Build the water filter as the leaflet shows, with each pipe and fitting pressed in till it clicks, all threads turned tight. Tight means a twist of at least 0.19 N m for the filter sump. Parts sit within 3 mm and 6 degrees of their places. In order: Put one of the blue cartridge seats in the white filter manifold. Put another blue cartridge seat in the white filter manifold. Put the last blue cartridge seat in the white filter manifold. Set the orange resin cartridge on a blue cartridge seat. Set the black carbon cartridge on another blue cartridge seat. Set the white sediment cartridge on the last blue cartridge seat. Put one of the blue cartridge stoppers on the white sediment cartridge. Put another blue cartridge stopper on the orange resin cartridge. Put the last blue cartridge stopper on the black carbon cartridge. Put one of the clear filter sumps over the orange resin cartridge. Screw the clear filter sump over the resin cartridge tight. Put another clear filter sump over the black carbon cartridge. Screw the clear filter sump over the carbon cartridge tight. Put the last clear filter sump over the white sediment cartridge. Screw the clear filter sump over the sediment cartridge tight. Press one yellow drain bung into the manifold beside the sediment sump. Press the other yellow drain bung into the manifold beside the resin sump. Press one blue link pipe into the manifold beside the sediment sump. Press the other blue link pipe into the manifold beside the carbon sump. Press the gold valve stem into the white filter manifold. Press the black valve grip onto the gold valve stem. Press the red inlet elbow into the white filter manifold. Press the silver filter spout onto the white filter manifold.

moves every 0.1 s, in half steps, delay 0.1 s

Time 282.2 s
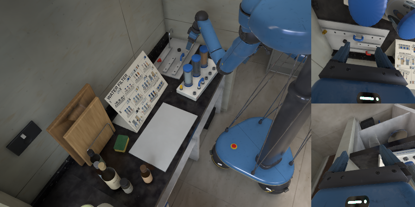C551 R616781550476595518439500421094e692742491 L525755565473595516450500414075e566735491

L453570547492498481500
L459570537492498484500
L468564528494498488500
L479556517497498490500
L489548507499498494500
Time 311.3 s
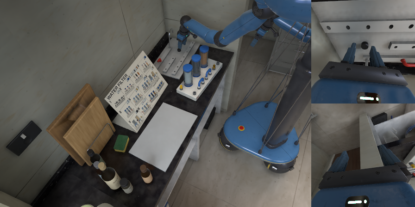C551 R639781589477595518438500421094e714742530 L511790607484598513436500423043e570726536

L478516508
L494508501
hold
hold
L500500500
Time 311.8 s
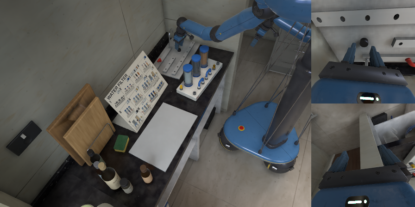C551 R639781589477595518438500421094e714742530 L506793610485598513435500424043e564720541

hold
L500502500
L500508500
L498516499
L498522499
L500522500
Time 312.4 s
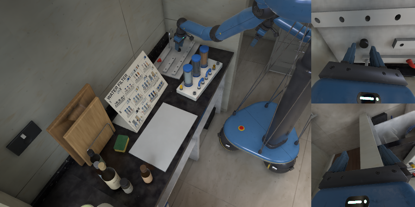C551 R639781589477595518438500421094e714742530 L506795610485598513435500424043e564720542

L500520500
L500516500
L500508500
hold
hold
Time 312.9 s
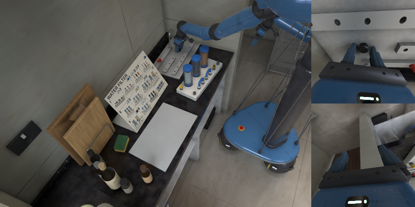C551 R639781589477595518438500421094e714742530 L506800610485598513435500424043e562718543

L501500498500500500460
L501500498500500500460
L500498500500500500460
hold
L500500500500500500473
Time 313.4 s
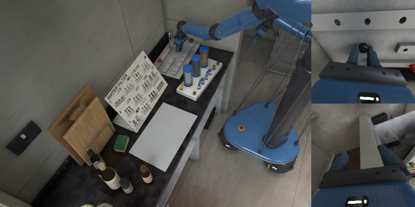C551 R639781589477595518438500421094e714742530 L506800610485598513435500424027e563718543

hold
hold
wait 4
L500486500
L501472498
L512468494
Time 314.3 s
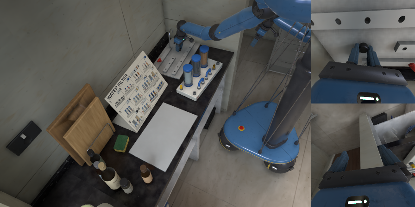C551 R639781589477595518438500421094e714742530 L506799610485598513435500424027e563718543

L524470488
L540470478500498500500
L555470469498496499500
L568470462498496499500
L577466459500496500500
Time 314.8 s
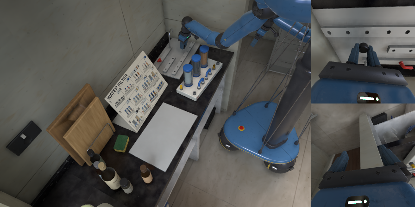C551 R639781589477595518438500421094e714742530 L516789604485598513437500423027e572728534

L582466457500494500500
L581466454
L582468453498496499500
L584468451498494499500
L580470449498494499500
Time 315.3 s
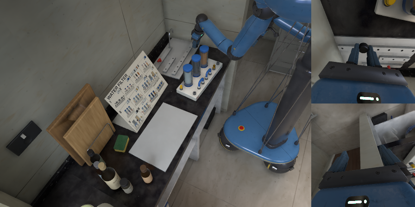C551 R639781589477595518438500421094e714742530 L538780592484598513440500420027e587739519

L576472445498494499500
L573476438498494499500
L571480431
L562486424500496500500
L551494415500494500500
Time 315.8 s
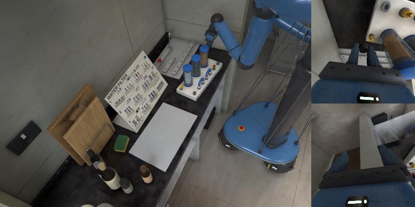C551 R639781589477595518438500421094e714742530 L558773575483598512444500417027e599744502

L534504407498494499500
L517510407498494499500
L501514414
L489518426
L486522446499498502500
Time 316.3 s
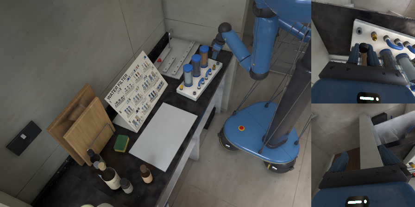C551 R639781589476595518438500421094e714742530 L564775551484598511447501415027e610743480

L488522463
L493518479500498500500
L498510493
L499504502
hold
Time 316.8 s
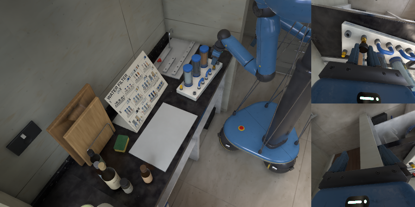C551 R639781589477595518438500421094e714742530 L561779544483598511449501414027e617741475

L500500500
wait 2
L500506500499500502500
L500512500500500503500
L500514500
L500516500
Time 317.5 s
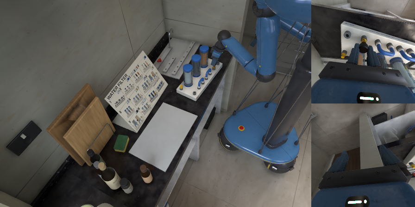C551 R639781589477595518438500421094e714742530 L561781544482598511449500414027e617741474

hold
L500504500
hold
hold
L500504500
L500510500
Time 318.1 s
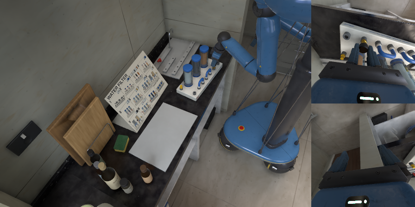C551 R639781589477595518438500421094e714742530 L561783544482598511449500414027e617741473

L500514500
L500516500
L500522500
L500526500
L500526500
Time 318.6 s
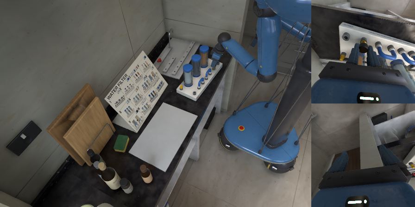C551 R639781588476595519438500421094e714742530 L561784544481598511449500414027e618741473

hold
hold
L500514500
L500506500
L500500500
L500496500
